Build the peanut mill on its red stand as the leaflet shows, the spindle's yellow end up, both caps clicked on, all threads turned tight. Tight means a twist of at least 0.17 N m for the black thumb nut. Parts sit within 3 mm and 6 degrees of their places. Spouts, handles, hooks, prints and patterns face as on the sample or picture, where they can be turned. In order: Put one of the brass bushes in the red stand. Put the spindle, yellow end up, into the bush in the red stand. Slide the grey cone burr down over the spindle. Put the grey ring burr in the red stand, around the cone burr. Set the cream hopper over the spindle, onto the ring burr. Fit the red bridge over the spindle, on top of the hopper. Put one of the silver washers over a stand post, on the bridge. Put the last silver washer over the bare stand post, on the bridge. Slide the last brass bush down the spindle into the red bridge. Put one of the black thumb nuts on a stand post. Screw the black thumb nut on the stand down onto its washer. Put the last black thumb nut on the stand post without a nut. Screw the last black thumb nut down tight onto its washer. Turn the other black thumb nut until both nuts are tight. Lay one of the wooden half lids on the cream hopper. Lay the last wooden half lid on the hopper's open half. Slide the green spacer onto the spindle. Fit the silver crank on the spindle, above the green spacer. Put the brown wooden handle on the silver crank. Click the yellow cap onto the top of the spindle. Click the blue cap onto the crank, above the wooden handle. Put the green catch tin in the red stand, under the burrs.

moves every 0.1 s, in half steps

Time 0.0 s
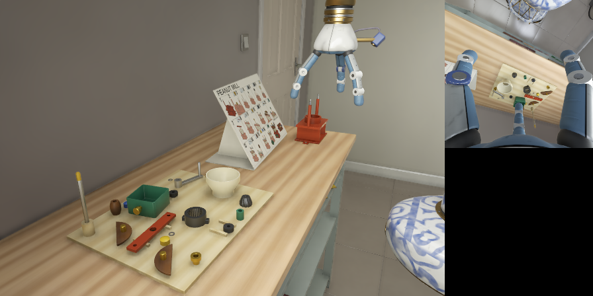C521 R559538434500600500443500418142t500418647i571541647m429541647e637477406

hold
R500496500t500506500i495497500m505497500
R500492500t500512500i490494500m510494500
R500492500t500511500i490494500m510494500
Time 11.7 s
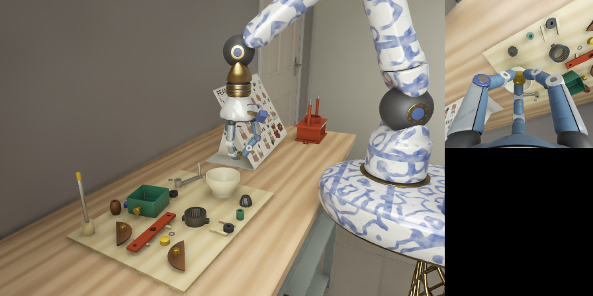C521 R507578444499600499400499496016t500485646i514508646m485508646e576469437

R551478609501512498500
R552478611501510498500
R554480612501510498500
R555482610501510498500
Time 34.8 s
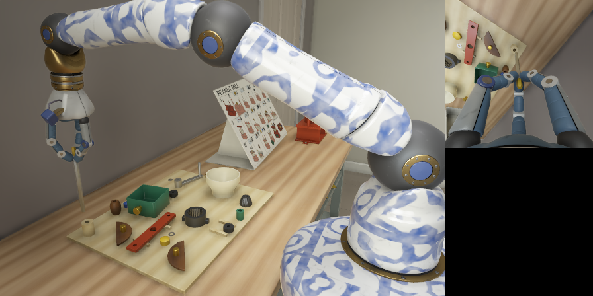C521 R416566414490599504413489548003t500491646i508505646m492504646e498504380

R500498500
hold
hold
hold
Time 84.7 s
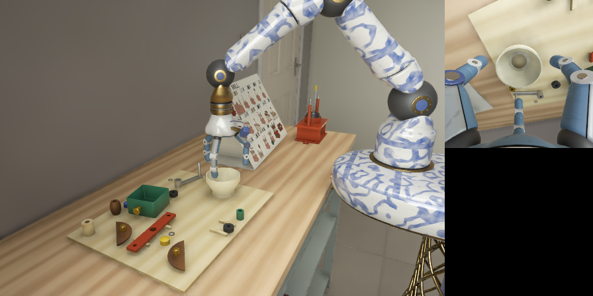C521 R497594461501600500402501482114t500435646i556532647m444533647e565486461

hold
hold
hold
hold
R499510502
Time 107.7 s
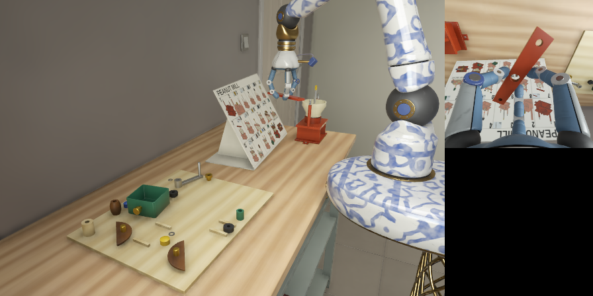C521 R552558530499600500413499451033t500474647i520512645m480512646e596469464

R569478596502548501500
R568480593502546501500
R566482593501544498500
R567484595501546498500
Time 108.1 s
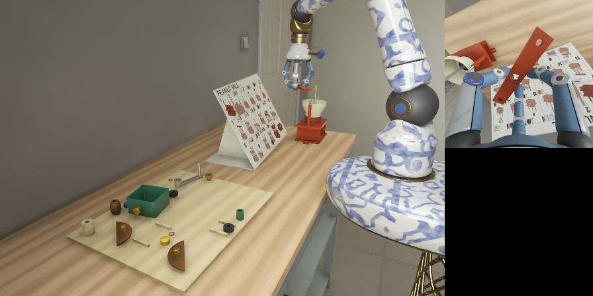C521 R568554551499600500401499484033t500474647i520512645m480512646e595472473

R567484595502546501500t500508497m501494498
R567484595502546501500
R568488598500546500500
R564492597500546500500
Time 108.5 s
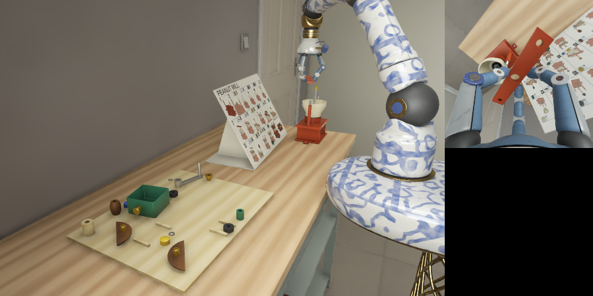C521 R583551572498600500402499519033t500473647i520512645m480511646e594480489

R560496591503544499500
R555502580503538499500
R543512563502530501500
R528522545502522501500
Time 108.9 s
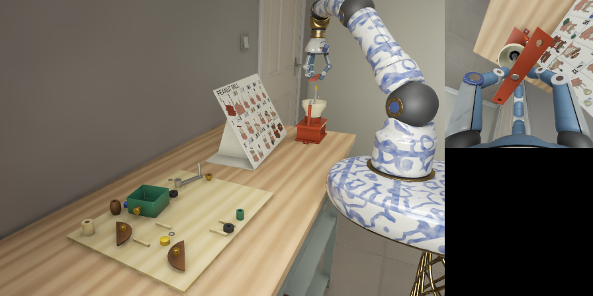C521 R594553588499600500411499545033t500473647i520512645m480511646e597493505

R514526525502514501500
R504524508
R502518501
hold
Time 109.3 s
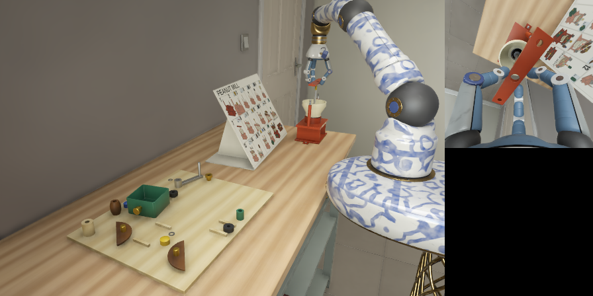C521 R595558590498600501413498549033t500473647i520512645m480511646e598497508

R498500499
hold
hold
hold
R500500500500500496500
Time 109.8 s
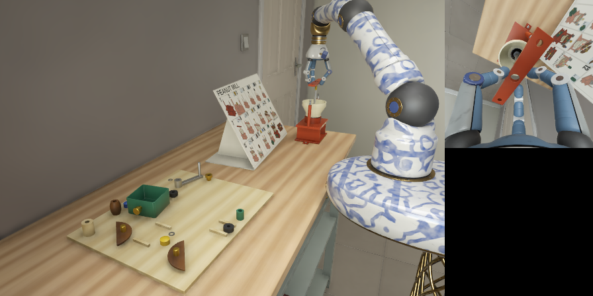C521 R595558590498600501413498549033t500473647i520512645m480511646e598496508

R498500499496500492500
R496500499496498494500
R498500499496498494500
R500506500
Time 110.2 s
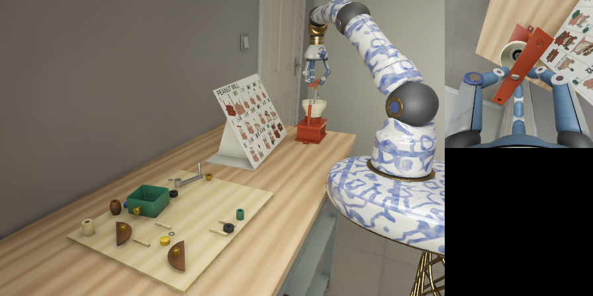C521 R595558590503600498412504548033t500473647i520512645m480511646e597499509

R500512500t500509497i499494499m501496499
R500524500
R498532499
R497538501
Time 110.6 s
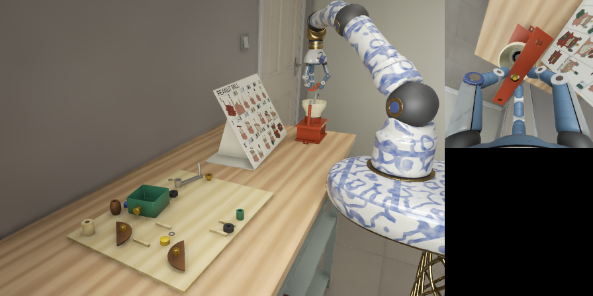C521 R594564590504600498412504548033t500473647i520512646m480512646e596500510

R497536503
R499526504
R499514502
R500506500
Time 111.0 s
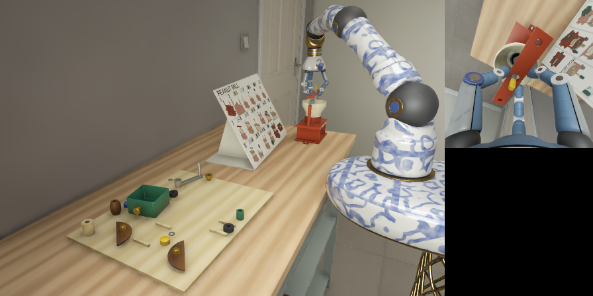C521 R594570591504600498412504548033t500473647i520512646m480512646e595501510

hold
R500498500
hold
hold
R499500497
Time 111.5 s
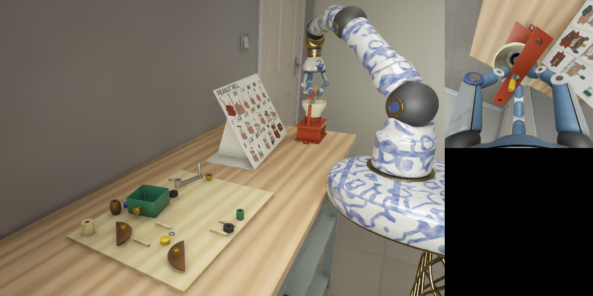C521 R594570591504600498412504548033t500473647i520512646m480512646e595501511

R500502496498502499500
R501502498
R501504503
R500506504
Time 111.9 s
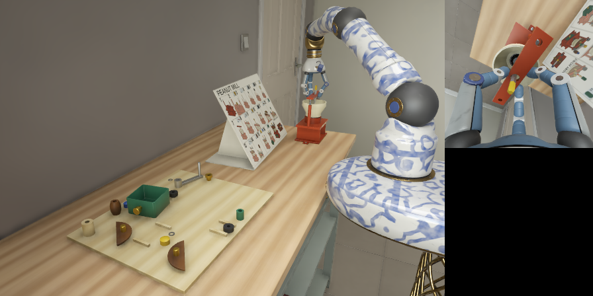C521 R594571590504600497413505548033t500473647i520512646m480512646e595502511

R500506504
R499514502
R500522500e489504500
R501522498e491504501
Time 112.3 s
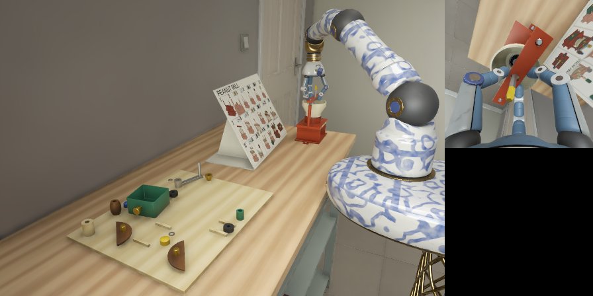C521 R594576591504600497413505549033t500473647i520512646m480512646e594503512

R498516499e494502498
R501506498
hold
hold
R500500500t500507498i499496499m500496500
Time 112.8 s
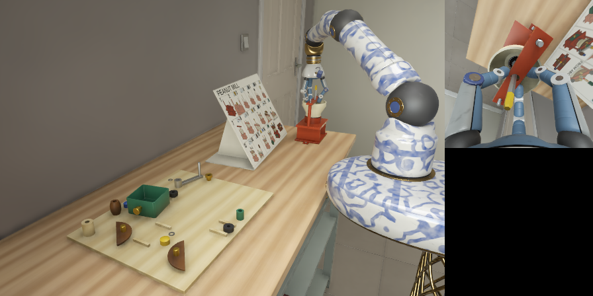C521 R594577591504600497413505549033t500473647i520512646m480512646e593503512

Rt500502500i500499500m500499500
Rt500499500i501500500m499500500
Ri501501500m499501500
Rt500499500i502501500m498501500
R500498500t500498500i503501500m498501500
hold
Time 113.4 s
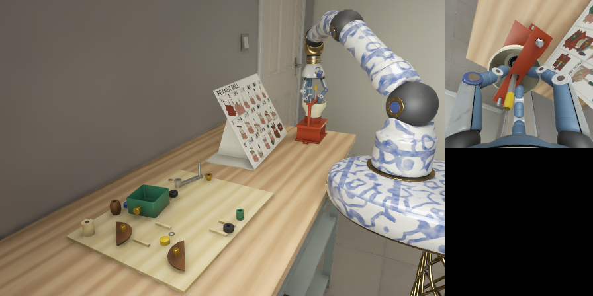C521 R594577591504600497413505549038t500470647i523513646m478513646e593503512

Rt500499499m498501500
R500498500t500500499i502501500m497501500
R500488500
R501476498
R501454498i501501500m499501500
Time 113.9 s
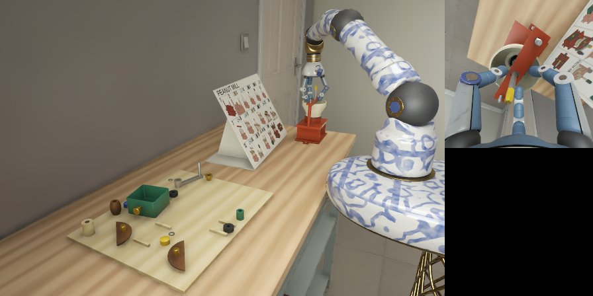C521 R594575591504600497413505549042t500470646i525514646m475514646e594503511

R500436500i501501501
R500428500
R500430500
R500446500
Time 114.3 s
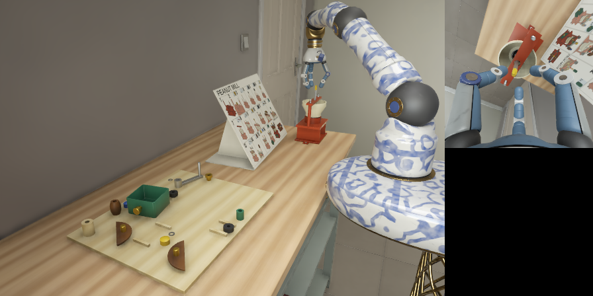C521 R594560591504600497413505548044t500470646i526515647m475515646e596501511

R500468500
R498486499
hold
R500500500
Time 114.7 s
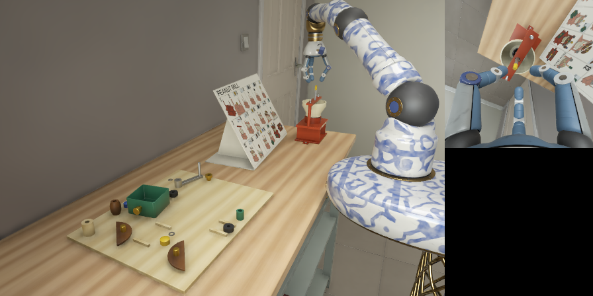C521 R594555591504600497413505548044t500470646i526515647m475515646e597502512

hold
Rm499500501
Rt500493503i507504502m493504503
Rt500476505i521512504m479512505
Rt500461503i535520502m465520502
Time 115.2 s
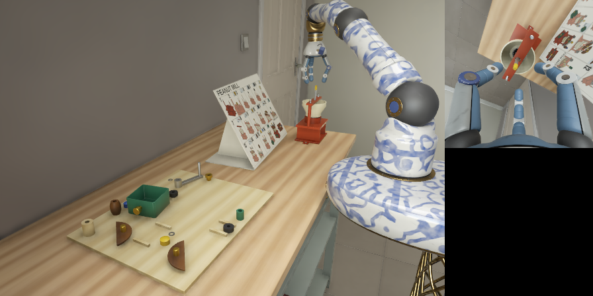C521 R594555591504600497413505548075t500454651i539523650m461522651e597502512

Rt500461498i537521497m463521497
Rt500472495m474515495
hold
Rt500494498
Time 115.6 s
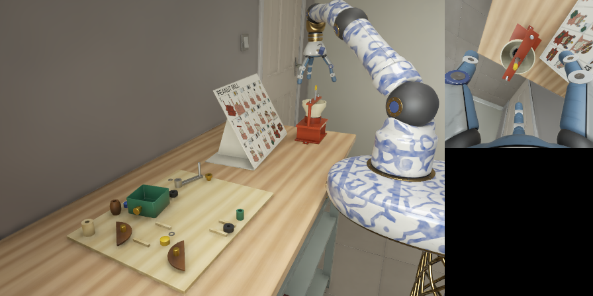C521 R594555591504600497413505548142t500419647i569540647m430540647e597502512

hold
Ri501501500
R499500497t500506500i497499500m502499500
R495502492t500514500i492495500m507496500
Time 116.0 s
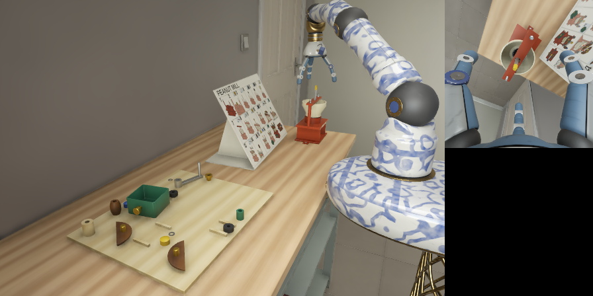C521 R594556590504600497413505548142t500422647i568540647m431540647e597502512

R487502482500502500500i490494500m510494500
R475504465500504500500t500509500i490494500m510495500
R463508446502504501500t500506500i490494500m509495500
R452512429502506501500i490494500m509495500
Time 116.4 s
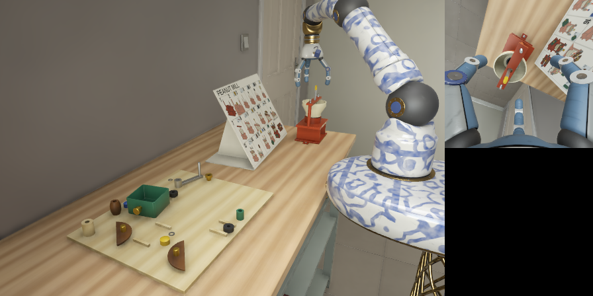C521 R587557581503600498414504551114t500435647i555532647m443533647e592493503

R443514417500508500500t500504500i490494500m509494500
R440516414500508500500t500505500i490494500m509494500
R440516414500508500500t500507500i490494500m510494500
R437516410498510499500t500508500i490494499m510495500
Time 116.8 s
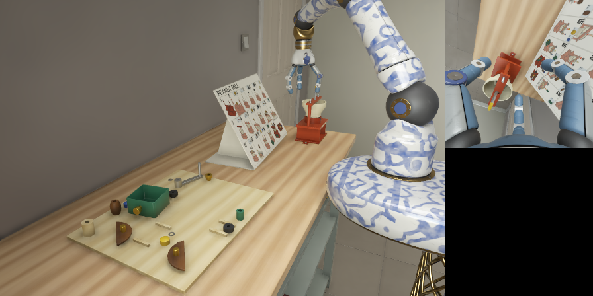C521 R575560565503600499417504556094t500440647i544526647m453527647e588481487

R437516410498510499500t500509500i490494495m510495499
R438518413499508502500t500509500i490494491m510494494
R440518414499508502500t500508500i489494488m510494490
R440516414498508499500t500509498i490495491m511494488
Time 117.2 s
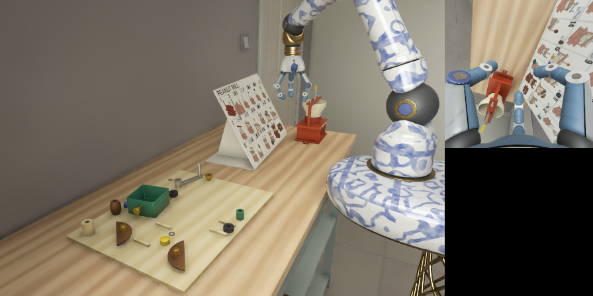C521 R560565543503600499422503562062t500453647i529517636m468518639e586474474

R439516411498508499500t500511493i491495495m510495492e492486452
R438518413499508502500t500512489i492495498m509495495
R438518415499508502500t500512488m508495498
R438518413500508500500t500510492i495497499
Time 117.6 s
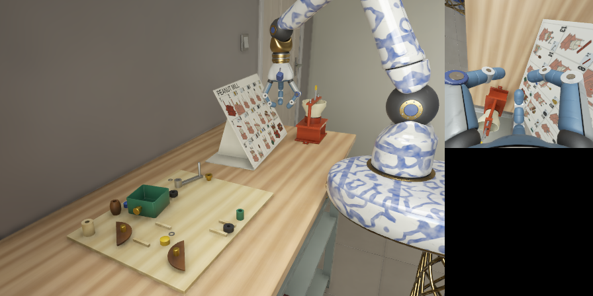C521 R546569524503600499426503567037t500468634i520511633m479512633e586471464

R438518413500508500500t500508497i496498500m505497500
R438518413499508502500t500506499m504498500
R438518413497508501500t500505500i498499500
R440518414497508501500t500504500
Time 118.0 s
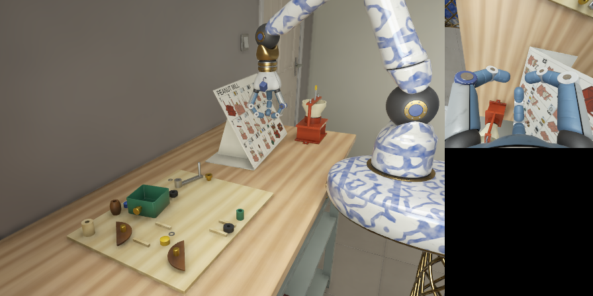C521 R534572507503600499429503571027t500476632i517510633m483510633e584471457

R438520413499508502500t500502500
R438520413500508500500t500503499i496498498m503498498
R438520413500508500500t500502500i499500500m500499500
R438520415499510502500t500501500i499499500m501499500
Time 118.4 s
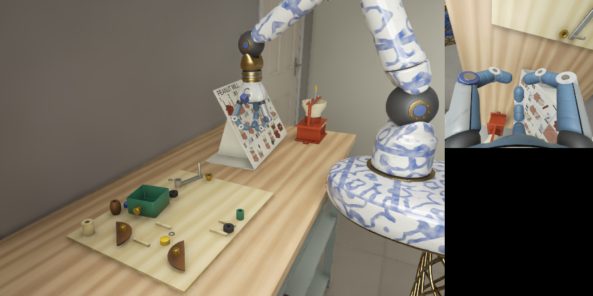C521 R521577488503600499434503575021t500479632i515509632m485509632e579472452

R440520416499508502500t500503499i497498498m503498498
R440520416501508503500t500502500i501501500m499501500
R438522413501508503500i502501501
R438520413499508502500e460522464
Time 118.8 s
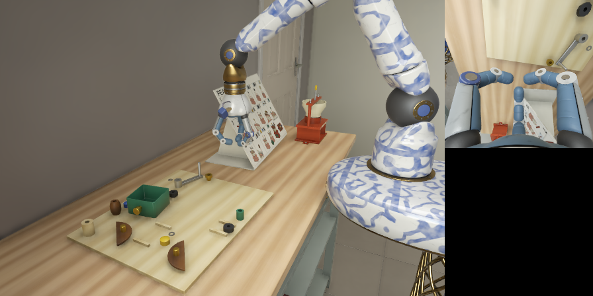C521 R505582466502600499440502580021t500481632i515509632m484509632e571475446

R440522416499508502500
R440522416499508502500
R438524413499508502500
R440524416499508502500
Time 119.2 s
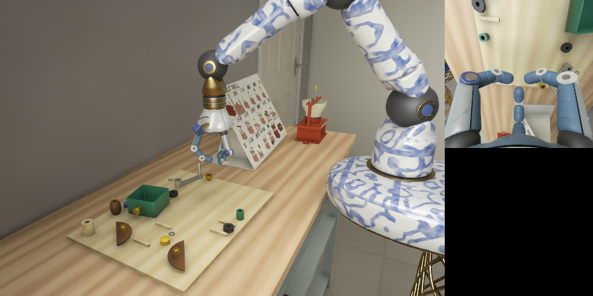C521 R492588447502600499445502584022t500481632i516509633m484510632e562482438

R440526416499508502500
R438528413499508502500
R440528416501508503500
R441530418501508503500
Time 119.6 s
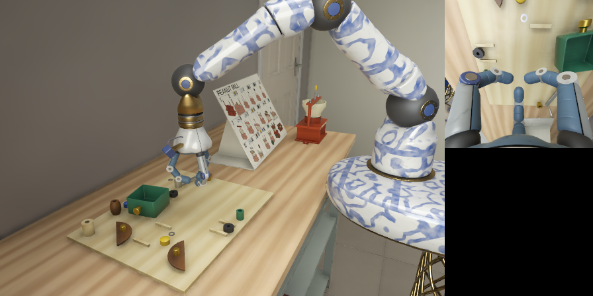C521 R478594428501600500451501587022t500481632i516509633m484510632e552492429

R442534421499508502500
R446538427499508504500
R455538438499508504500
R470538461
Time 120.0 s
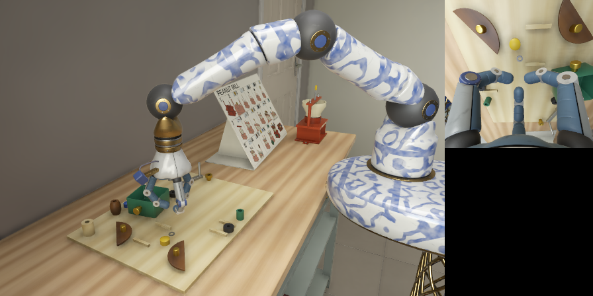C521 R468602413501600500456501590022t500481632i516509633m484510632e543506422

R482540479499502502500
R492532493
R498520499
R500510500
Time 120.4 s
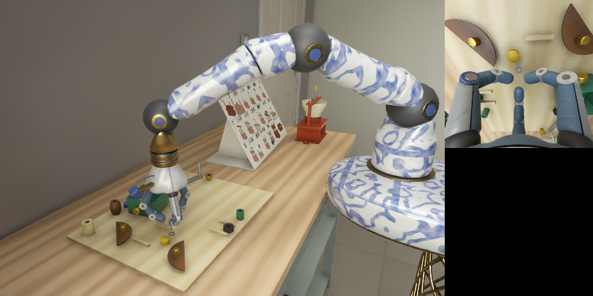C521 R466609411500600499457501590022t500481632i516509633m484510632e540512420

hold
hold
hold
hold
R501510503
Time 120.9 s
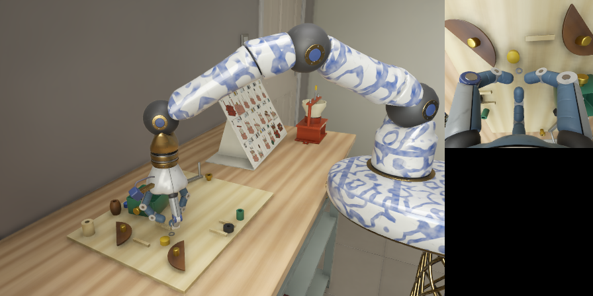C521 R466609411500600499456501590022t500481632i516509633m484510632e540512420

R501524503502502501500
R501534503
R500536500
R500530500
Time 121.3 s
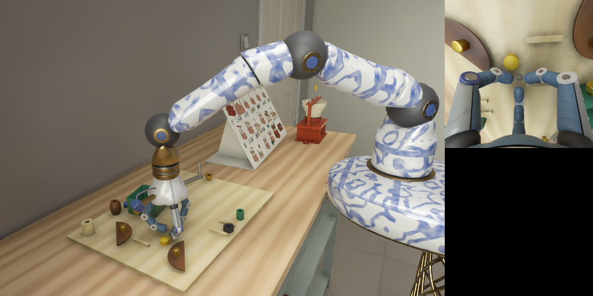C521 R466616412500600500457500590022t500481632i516509633m484510632e539516420

R500518500
hold
hold
Rt500503500i498499500m502499500
Rt500505500i496498500m504498500
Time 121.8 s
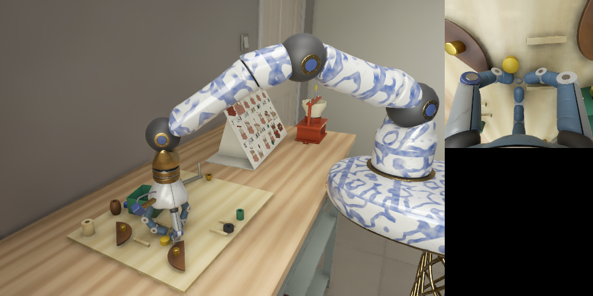C521 R466618412500600500457500590019t500483632i515509632m484509632e539517420

hold
Rt500504500i496498500m504498500
Rt500504500i496498500m504498500
Ri496498500m504498500
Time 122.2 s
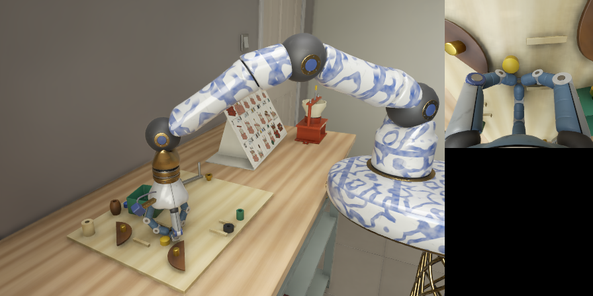C521 R466618412500600500457500590010t500488632i511507632m489507632e539517420

Rt500504500i496498500m504498500
Rt500501499i498499498m502498498
Rt500502497i495497496m504497496
hold
hold
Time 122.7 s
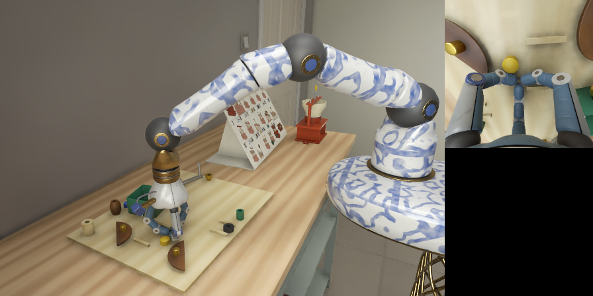C521 R466618412500600500457500590009t500488632i511506633m489506632e539517420

R502492501i496498497m504498497
R502482501
R500464500
R500450500
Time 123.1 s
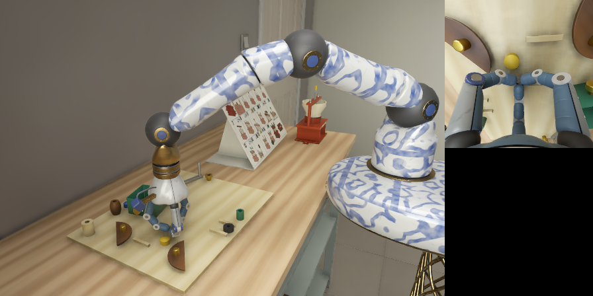C521 R466614412500600500457500590009t500488632i511506633m489506632e540514420

R500456500
R500470500
R500486500
hold
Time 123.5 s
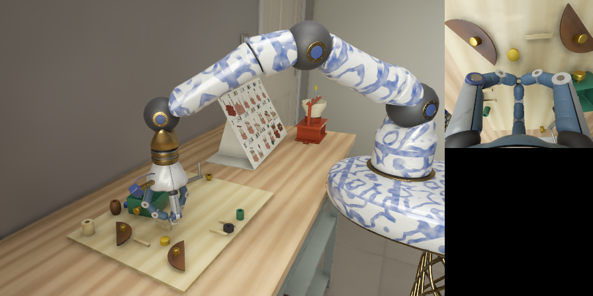C521 R466607412500600500457500590009t500488632i511506633m489506632e541511420

R499498502
hold
hold
hold
R503490503
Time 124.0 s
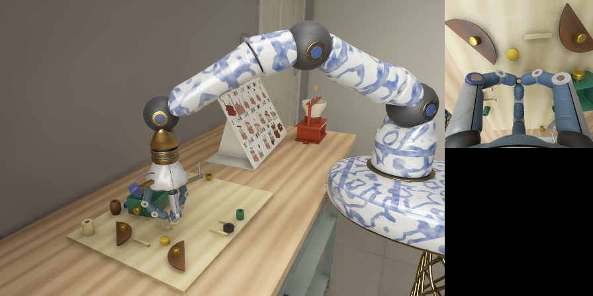C521 R466607412500600500457500590009t500488632i511506633m489506632e541511420

R509480510500502500500
R521470525500506500500
R531464542500510500500
R544460559500512500500
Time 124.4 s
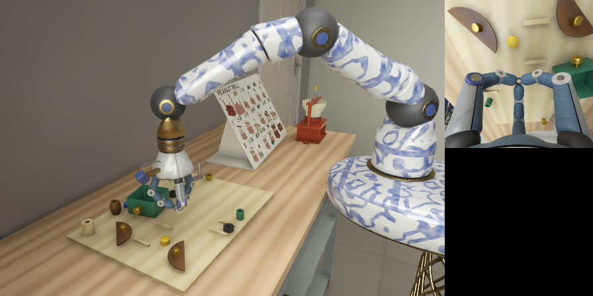C521 R470601417499600500461500592009t500488632i511506633m489506632e545503422

R554460572498512499500
R559462577498512499500
R561464582501514498500
R561468582501514498500
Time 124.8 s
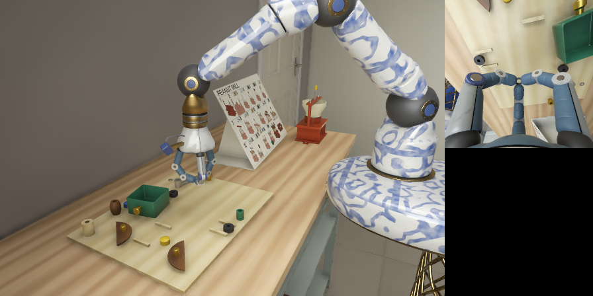C521 R483592434499600499471500596009t500488632i511506633m489506632e555489429

R561470582501514498500e543456527
R562470585501514498500e544460525
R561472582501514498500
R562474585500514500500
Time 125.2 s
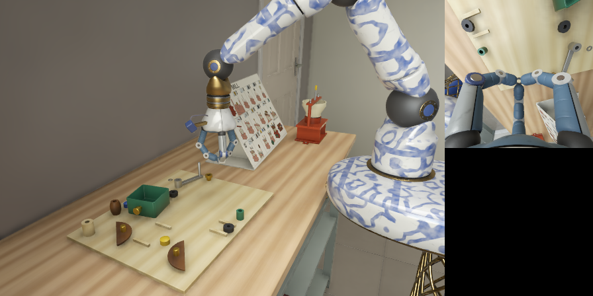C521 R496586452499600499481500598009t500488632i511506633m489506632e565480436

R562474585500514500500
R563476583501514498500
R562476585501514498500
R560478584501514498500
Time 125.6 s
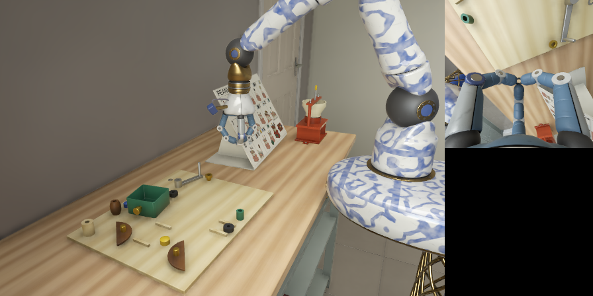C521 R508581468498600499490500599009t500488632i511506632m489506632e574473443

R562478585501514498500
R563478583500514500500
R562480585500514500500
R562480585500514500500
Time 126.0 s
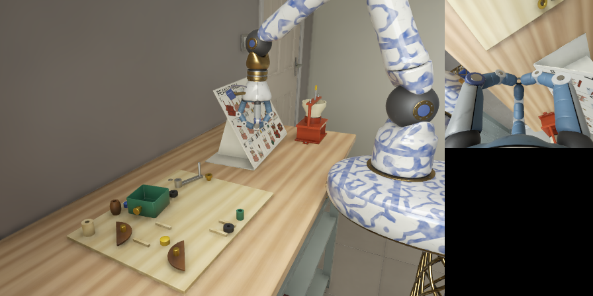C521 R524576489498600499502501600009t500488632i511506632m489506632e582470449

R563482583499514497500
R563482583501514498500
R562482585500514500500
R562482585500514500500
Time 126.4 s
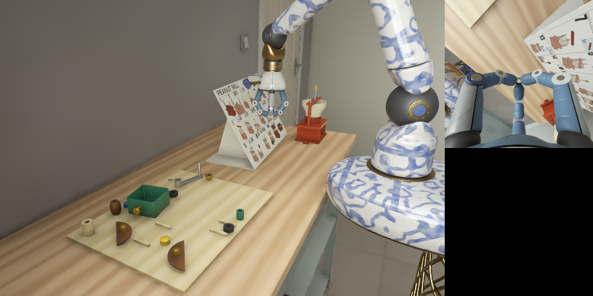C521 R538572508497600499513502599009t500488632i511506632m489506632e586469454

R562482587501514498500
R562484585501514498500
R560486584500514500500
R560486584500514500500
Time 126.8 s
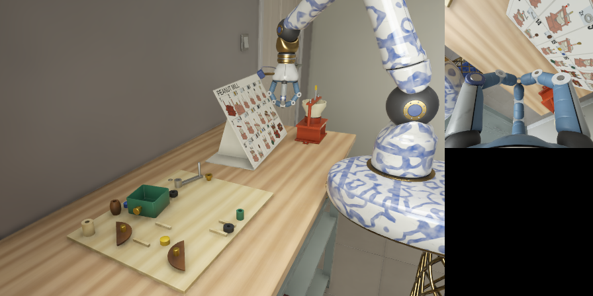C521 R552568527497600498523502597009t500488632i511506632m489506632e585471461

R564486586500514500500
R562488585502514501500t500502499i495498496m504497497
R563490588503514499500
R562492585501514498500e484528554
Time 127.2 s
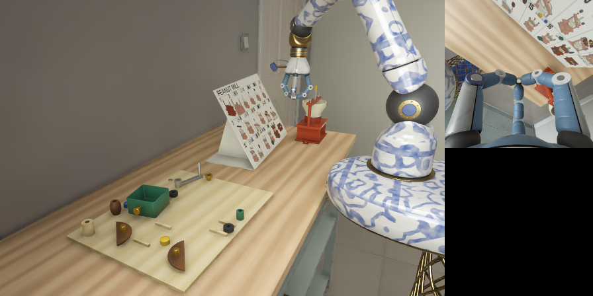C521 R566565546497600498534502594009t500487632i511506632m489506632e584475471

R564492586500514500500
R562496585502512501500
R562500585502514501500
R555506576500512500500
